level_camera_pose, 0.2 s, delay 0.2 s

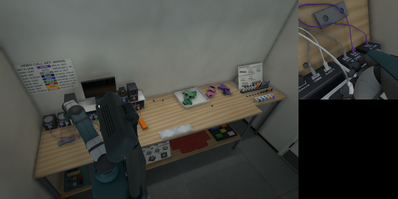R -661 1103 1033, 18 67 72, -80 52 -28, 12, tips 18 28 107, 18 66 108, 6 44 73. Base. Camera 1282, 2 66 75, 100 -3 0
R335776508518567572420552472012t500500500i500500500m500500500 B500500500

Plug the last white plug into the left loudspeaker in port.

R335776507517565574420552472012
